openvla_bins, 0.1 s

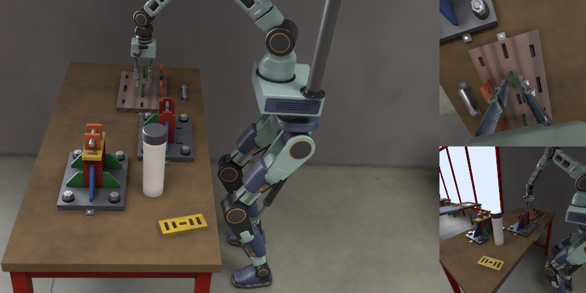R -314 -263 2117, -11 82 57, -99 -4 -12, 27. Base. Camera 1839, 10 -82 -56

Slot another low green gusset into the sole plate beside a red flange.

128 130 129 128 128 128 50 128 128 128
